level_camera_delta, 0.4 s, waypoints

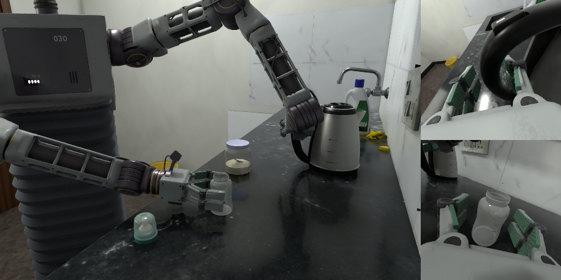R 19 322 636, 99 13 -10, -10 1 -99, 89. L 281 246 928, 17 41 90, 98 0 -18, 58. Camera 377, -1 29 96, 100 3 0

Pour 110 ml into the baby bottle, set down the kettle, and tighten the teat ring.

R502501500500500500460 L500501501500500500460
